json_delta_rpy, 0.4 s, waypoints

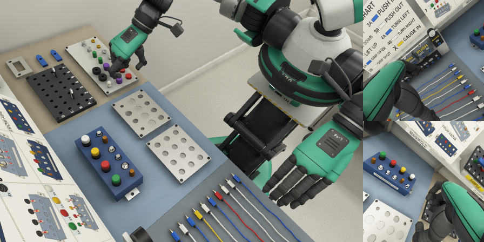R 519 -300 203, 1 -1 -100, 100 0 1, 32, tips 16 14 108, 16 79 109, 6 44 74, -10 41 65, -21 38 59. L 474 181 297, 0 0 -100, -100 0 0, 96, tips 15 12 123, 21 -106 124, 4 -106 125, -13 -107 122, -28 -104 102. Base. Camera 815 157 727, -47 -37 -80, -74 66 13

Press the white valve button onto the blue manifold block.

{"right": {"position": {"x": -7.0, "y": -1.8, "z": 0.0}, "rotation": {"roll": 0.5, "pitch": 0.6, "yaw": 0.0}, "thumb": {"thumb_x": -0.1, "thumb_y": -0.1, "thumb_z": 0.0}, "index": {"index_x": -0.1, "index_y": 0.1, "index_z": 0.0}, "middle": {"middle_x": 0.0, "middle_y": 0.0, "middle_z": 0.1}, "ring": {"ring_x": 0.0, "ring_y": -1.0, "ring_z": 0.5}, "little": {"little_x": 0.5, "little_y": 0.1, "little_z": 0.0}}, "left": {"position": {"x": 0.8, "y": -0.8, "z": 0.0}, "rotation": {"roll": -0.1, "pitch": 0.0, "yaw": 0.0}}, "base": {"forward": -0.1, "left": 0.0, "turn_left": 0.0}}
